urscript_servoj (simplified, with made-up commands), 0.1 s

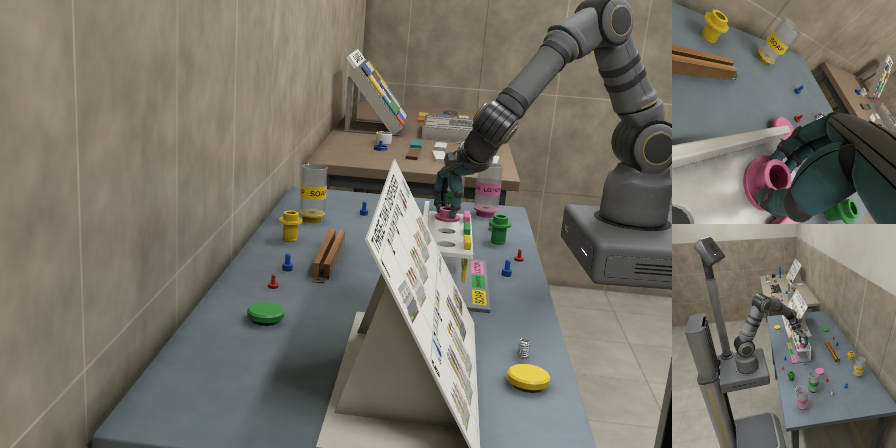R joints -11 24 24 109 -52 68 127, 444 108 118, 1 -2 -100, 42 -91 2, 23, tips 13 20 104, 20 56 105, 4 55 105. Torso joints 531. Base. Camera 610 1642 539, 3 -96 -29, -100 -5 6
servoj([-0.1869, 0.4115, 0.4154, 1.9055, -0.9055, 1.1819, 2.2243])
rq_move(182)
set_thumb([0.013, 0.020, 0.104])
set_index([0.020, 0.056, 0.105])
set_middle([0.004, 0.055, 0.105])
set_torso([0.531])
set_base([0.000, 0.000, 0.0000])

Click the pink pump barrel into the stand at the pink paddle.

servoj([-0.1885, 0.4056, 0.4162, 1.9048, -0.8981, 1.1898, 2.2162])
rq_move(228)
set_thumb([0.015, 0.040, 0.098])
set_index([0.019, 0.048, 0.103])
set_middle([0.004, 0.045, 0.101])
set_torso([0.530])
set_base([0.000, 0.000, 0.0001])
